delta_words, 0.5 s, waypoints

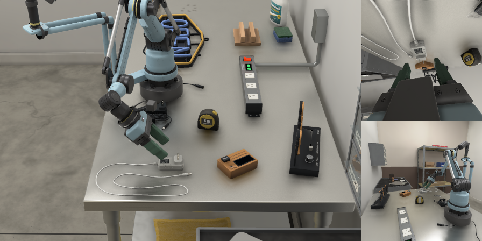R -71 981 1351, 67 74 -3, 4 0 100, 64. Camera 1053, -1 55 84, 100 2 0

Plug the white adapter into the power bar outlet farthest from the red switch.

R right 22 down 30 near 4 tipnear 1 ccw 1 tipright 17
